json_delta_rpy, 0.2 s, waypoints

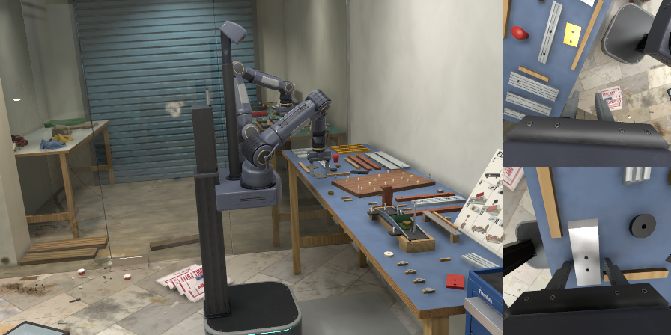R 405 116 872, 0 0 -100, 100 0 0, 64. L 302 403 1072, 0 0 -100, -94 -34 0, 30. Base. Camera -159 -2175 1499, 9 97 -24, 99 -11 -6

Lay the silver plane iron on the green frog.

{"right": {"position": {"x": -0.2, "y": 0.0, "z": -0.7}, "rotation": {"roll": 0.0, "pitch": -0.1, "yaw": 0.0}, "grip": 0.22}, "left": {"position": {"x": 0.2, "y": 0.0, "z": 0.0}, "rotation": {"roll": 0.0, "pitch": -0.1, "yaw": 0.0}}, "base": {"forward": -0.1, "left": 0.1, "turn_left": 0.0}}
